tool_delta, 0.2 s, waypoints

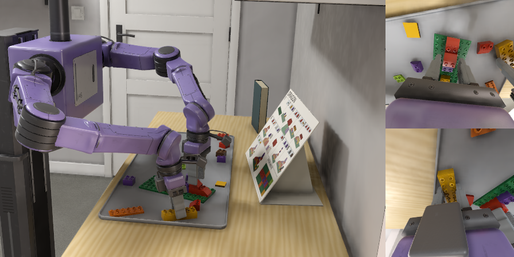R -20 626 1192, 20 98 6, -29 0 96, 31. L 29 593 1346, 0 100 1, -42 0 -91, 42. Base. Camera 655, 1 31 95, 100 -3 0

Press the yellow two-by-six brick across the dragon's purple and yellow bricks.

R499500495500500502490 L486466467500500509500 B500500500
